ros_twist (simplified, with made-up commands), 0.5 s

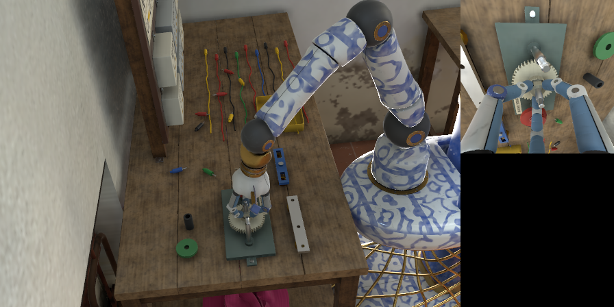R 491 77 67, 15 -8 -99, 79 -59 16, 19, tips 0 -16 146, 16 9 146, -16 9 146. Base. Camera 605 931 1037, -8 -74 -67, -98 18 -8

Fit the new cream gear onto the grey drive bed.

twist: {linear: {x: 0.000, y: -0.001, z: -0.014}, angular: {x: 0.00, y: 0.00, z: 0.00}}
gripper: {position: 0.026}
thumb: {thumb_x: 0.000, thumb_y: -0.024, thumb_z: 0.008}
index: {index_x: 0.032, index_y: 0.017, index_z: 0.014}
middle: {middle_x: -0.033, middle_y: 0.014, middle_z: 0.013}
cmd_vel: {linear: {x: 0.000, y: 0.000}, angular: {z: 0.000}}
